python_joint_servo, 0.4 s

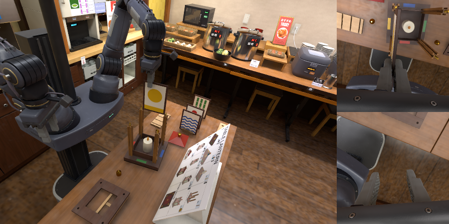R joints -1 -20 -3 129 -22 72 -21, 240 -282 312, 0 0 -100, 45 -89 -1, 42. L joints -25 15 6 96 -19 80 47, 387 96 378, 0 0 -100, 18 -98 0, 4. Torso joints 584. Base. Camera 733 -510 772, -30 74 -61, 89 45 11
right.servo_j([-0.023, -0.347, -0.047, 2.249, -0.382, 1.257, -0.366])
right.gripper.move(0.042)
left.servo_j([-0.442, 0.256, 0.104, 1.683, -0.328, 1.399, 0.812])
left.gripper.move(0.004)
torso.move(0.584)
base.move(0.000, 0.000, 0.000)

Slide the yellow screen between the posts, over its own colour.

left.servo_j([-0.433, 0.265, 0.099, 1.723, -0.333, 1.349, 0.816])
left.gripper.move(0.006)
